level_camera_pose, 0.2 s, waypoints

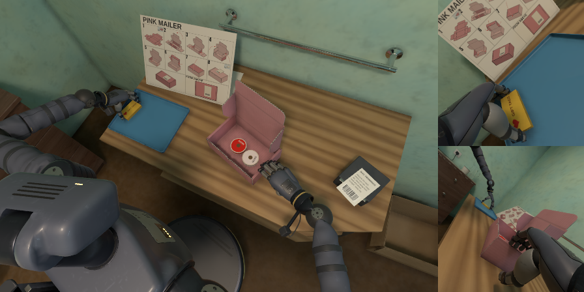R 64 879 278, -30 81 50, -54 -58 62, 60, tips 15 9 125, 21 84 126, 4 84 125, -13 85 122, -27 87 109. L -518 925 636, 0 100 0, -61 0 -79, 86, tips 16 2 125, 21 -99 126, 4 -99 125, -13 -99 122, -27 -96 106. Base. Camera 945, -11 90 42, 99 12 0
R516720320470581550446442562060t500500500i500500500m500500500r500500500l500500500 L370731409500600500439500421086t500500500i500500500m500500500r500500500l500500500 B500500500

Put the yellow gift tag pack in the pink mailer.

R516723319471584547446445564046i500498500m501483498 L372721408500600500439500421071t500486501i500508502m500505500r500504501
